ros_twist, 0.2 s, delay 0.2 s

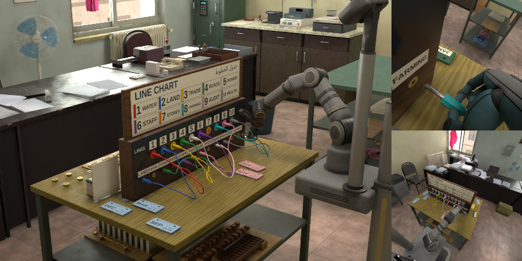R 590 -128 68, 39 18 -91, 5 -98 -17, 2, tips 14 29 89, 15 49 91, 6 38 53. Base. Camera -736 1932 942, 60 -74 -32, -78 -63 -1

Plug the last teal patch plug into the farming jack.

twist: {linear: {x: 0.003, y: 0.002, z: 0.002}, angular: {x: 0.00, y: 0.00, z: 0.00}}
gripper: {position: 0.000}
thumb: {thumb_x: 0.000, thumb_y: 0.000, thumb_z: 0.000}
index: {index_x: 0.000, index_y: 0.000, index_z: 0.000}
middle: {middle_x: 0.000, middle_y: 0.000, middle_z: 0.000}
cmd_vel: {linear: {x: 0.000, y: 0.000}, angular: {z: 0.00}}
